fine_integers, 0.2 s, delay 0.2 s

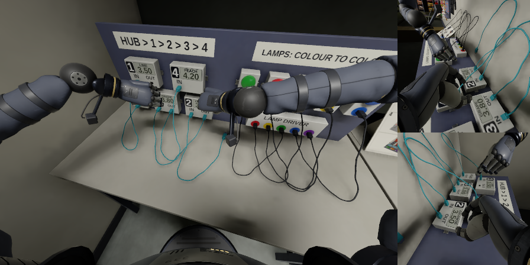R 546 -46 999, 73 -16 -67, 25 97 3, 18, tips 15 24 124, 15 70 125, 7 44 74, -10 41 66, -21 39 60. L 556 167 1015, 71 -22 -67, 30 95 1, 18, tips 15 -24 125, 15 -70 126, 7 -43 74, -10 -40 66, -21 -39 59. Base. Head 0 48. Camera 129 0 1319, 67 0 -74, 0 -100 0
54594,-4603,99911,3061,22811,-898,1760,1509,2412,12445,1521,6991,12534,662,4353,7428,-963,4072,6576,-2117,3901,5975,55608,16691,101526,3603,22839,-1499,1822,1492,-2351,12462,1528,-7021,12587,658,-4326,7396,-971,-4012,6573,-2145,-3895,5942,0,0,0,7,8381

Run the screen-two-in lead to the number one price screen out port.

51132,-13341,101809,3103,22883,-1067,1783,1522,2398,12448,1483,6934,12582,658,4365,7461,-965,4060,6543,-2094,3903,5990,53518,7155,98702,4043,22776,-1688,1786,1505,-2345,12464,1518,-6993,12582,655,-4335,7416,-974,-4003,6571,-2082,-3882,5962,-3,0,-2,5,8377
